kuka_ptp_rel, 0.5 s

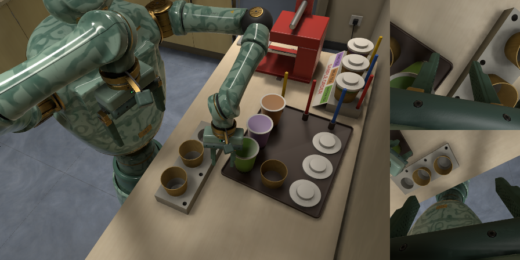R joints 138 32 -94 99 -97 127 -155, 391 -127 470, 0 0 -100, 0 -100 0, 110. L joints 101 28 -106 106 -114 77 1, 454 57 157, 8 -17 -98, -84 -55 3, 44. Torso joints 339. Base. Camera 794 -328 936, -49 42 -77, 74 66 -11

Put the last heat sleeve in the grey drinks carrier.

L: PTP_REL {A1 -0.92, A2 7.56, A3 0.15, A4 -16.70, A5 12.72, A6 -1.40, A7 -41.34}
